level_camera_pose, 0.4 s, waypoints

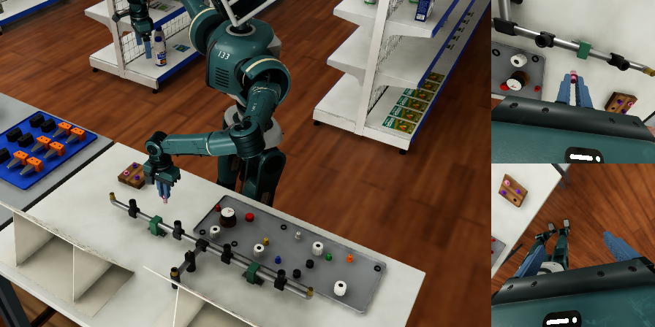R -381 901 1747, 0 100 0, -44 0 90, 110. L -254 1130 1182, 0 100 1, -88 -1 47, 11. Base. Camera 2127, 1 65 76, 100 -1 0
R405725687500600500456500590110 L437783545500600501412499547011 B500500500

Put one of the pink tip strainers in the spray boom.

L445781526500600501404500529008
